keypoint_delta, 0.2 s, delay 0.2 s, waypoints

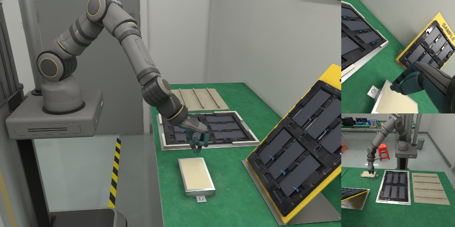R 82 445 716, 6 100 0, 100 -6 -4, 0, tips 12 34 105, 14 44 106, 5 37 59. Base. Camera 497, 0 42 91, 100 -1 0

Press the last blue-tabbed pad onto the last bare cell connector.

R489497555495501500504500500t500503499i500497499m500500501 B500500500
